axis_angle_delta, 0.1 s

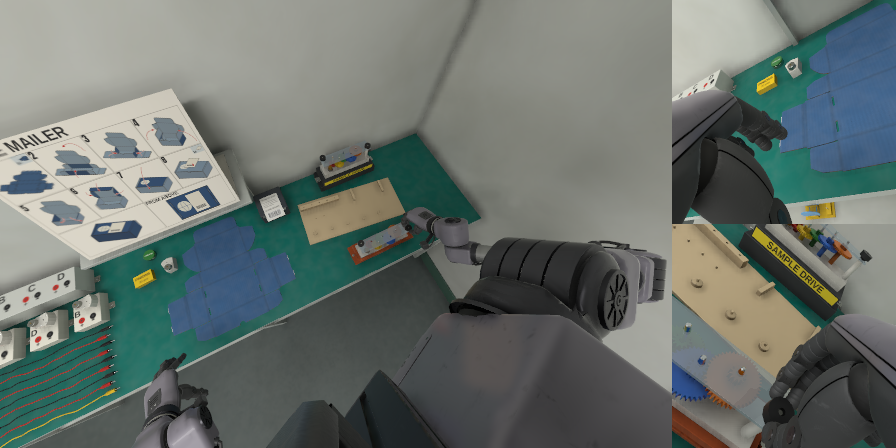R 190 -457 909, 0 0 -100, 95 -31 0, 18, tips 14 30 124, 22 63 125, 5 63 125, -11 40 60, -27 38 54. L 381 347 1005, 0 0 -100, -100 0 0, 96, tips 15 12 123, 26 -105 124, 5 -106 125, -16 -106 122, -40 -102 103. Base. Camera 197 -42 1729, 24 -27 -93, -74 -67 0

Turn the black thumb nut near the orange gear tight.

right position: 0.1 -0.1 0.0; rotation: 0.00 0.00 -1.00 22.1; gripper: 0.3; thumb: 0.3 1.3 -0.3; index: 0.0 -0.5 -0.1; middle: 0.0 -0.5 -0.2; ring: 0.0 0.1 -0.2; little: 0.0 0.1 -0.2
left position: 0.0 0.0 0.0
base: 0.0 0.0 0.0
